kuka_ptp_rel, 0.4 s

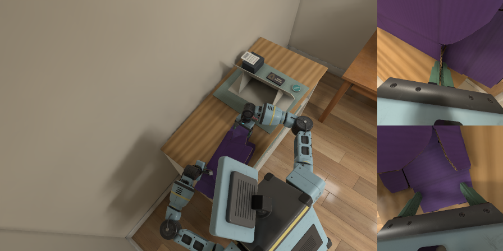R joints 110 61 -75 90 100 -87 -68, 538 -341 17, -4 31 -95, 99 12 0, 95. L joints 117 27 -82 98 90 -72 -88, 531 14 50, 8 -42 -91, -35 84 -41, 6. Torso joints 320. Base. Camera 122 207 1562, 41 -20 -89, -68 -72 -16

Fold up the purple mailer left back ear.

R: PTP_REL {A1 0.14, A2 -0.01, A3 0.05, A4 0.01, A5 0.03, A6 -0.13, A7 0.06}
R: GRIP(96.0)
L: PTP_REL {A1 2.12, A2 -2.67, A3 -1.59, A4 -1.90, A5 0.90, A6 -3.59, A7 -2.29}
L: GRIP(0.4)
SET_torso({t1 -1.1})
